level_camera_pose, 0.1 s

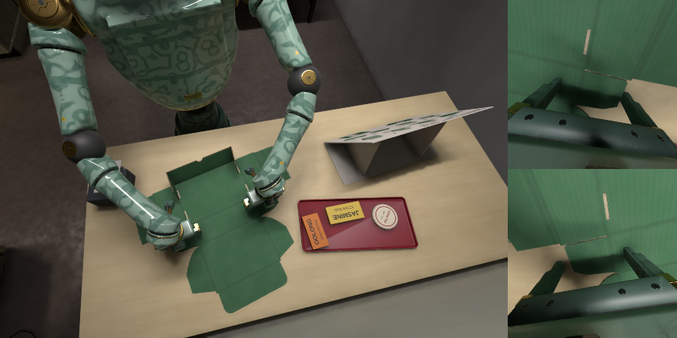R -224 836 89, -3 100 -2, 90 3 43, 110. L 47 837 220, -3 100 -2, 90 4 43, 110. Base. Camera 853, 2 92 38, 100 -2 0
R444709272497600498590503543110 L512709305497600498590504543110 B500500500

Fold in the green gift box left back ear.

R444711272495600498590506543110 L511707304495600498590505542110
